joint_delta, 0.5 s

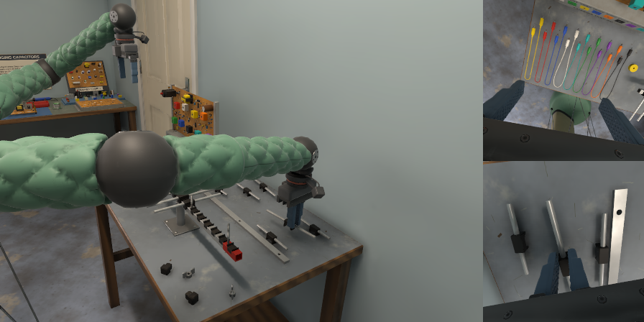R joints 97 15 -111 62 -75 77 -77, 982 -28 52, 0 0 -100, -86 -52 0, 15. L joints 130 88 -97 123 109 -116 67, 492 535 367, 0 0 -100, 47 -88 0, 110. Torso joints 550. Camera 674 -833 577, 17 91 -38, 98 -17 3

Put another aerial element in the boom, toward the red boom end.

R568576541694492542253485 L498501499501498502499500 T502
